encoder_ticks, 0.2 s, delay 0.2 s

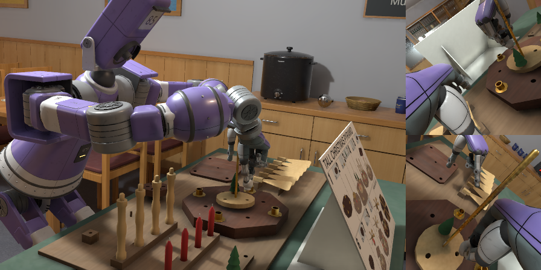R joints 125 24 -81 74 108 -71 -38, 584 4 124, 4 -5 -100, 6 100 -5, 3, tips 15 34 124, 16 60 126, 7 44 66, -10 42 59. L joints 106 77 -69 135 56 -54 45, 496 198 108, 24 -10 -97, -90 35 -26, 72, tips 15 12 123, 15 -106 124, 6 -44 74, -10 -40 66. Torso joints 317. Base. Camera 913 -962 485, -42 87 -25, 89 45 6
3476,2319,1123,2893,3276,1245,1610,3,15,34,124,16,60,126,7,44,66,-10,42,59,3250,2925,1264,3580,2681,1429,2562,72,15,12,123,15,-106,124,6,-44,74,-10,-40,66,317,0,0,2048

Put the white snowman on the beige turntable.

3458,2316,1122,2894,3269,1255,1596,0,16,41,122,17,53,124,7,44,67,-10,42,60,3250,2925,1264,3580,2681,1430,2562,72,15,12,123,16,-106,124,6,-44,74,-10,-40,66,317,0,0,2048
